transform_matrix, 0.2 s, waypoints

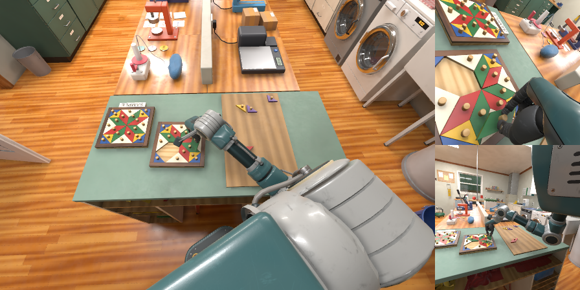R 490 -162 68, -1 0 -100, 100 4 -1, 2, tips 15 33 124, 16 56 126, 7 44 69, -10 41 61, -22 40 55. Base. Head -32 60. Camera 109 -38 695, 42 -26 -87, -52 -85 0
matrix: -0.041 0.999 -0.006 0.490 0.999 0.041 -0.004 -0.162 -0.003 -0.006 -1.000 0.068; gripper: 0.002; thumb: 0.015 0.033 0.124; index: 0.016 0.056 0.126; middle: 0.007 0.044 0.069; ring: -0.010 0.041 0.061; little: -0.022 0.040 0.055
base: 0.000 0.000 0.000
head: -0.551 1.052

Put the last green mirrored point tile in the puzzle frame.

matrix: 0.133 0.991 -0.013 0.496 0.991 -0.133 -0.009 -0.128 -0.010 -0.011 -1.000 0.068; gripper: 0.000; thumb: 0.016 0.037 0.123; index: 0.017 0.052 0.125
